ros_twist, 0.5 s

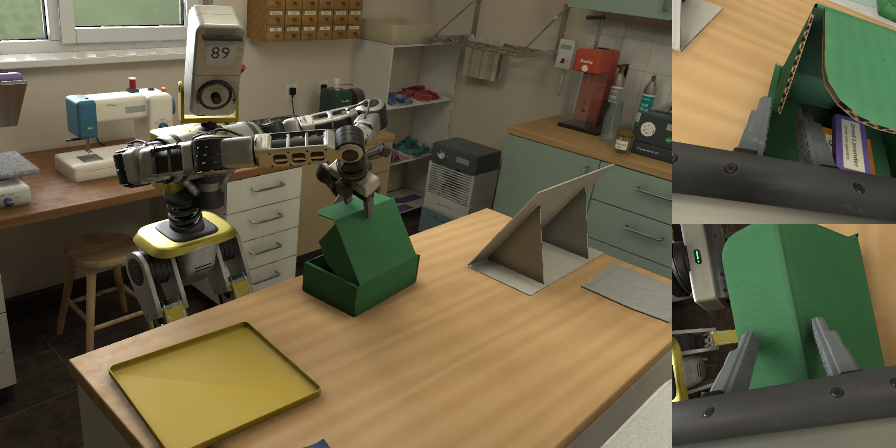R 508 82 212, -21 49 -84, 98 5 -21, 55. L 490 201 122, 88 4 -47, 7 -100 4, 26. Base. Camera 1374 -974 756, -61 69 -40, 72 69 8

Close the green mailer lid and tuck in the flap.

right_twist: {linear: {x: 0.000, y: 0.000, z: 0.000}, angular: {x: 0.00, y: 0.00, z: 0.00}}
right_gripper: {position: 0.055}
left_twist: {linear: {x: -0.042, y: 0.084, z: 0.014}, angular: {x: 0.21, y: 0.41, z: -0.76}}
left_gripper: {position: 0.000}
cmd_vel: {linear: {x: 0.000, y: 0.000}, angular: {z: 0.000}}
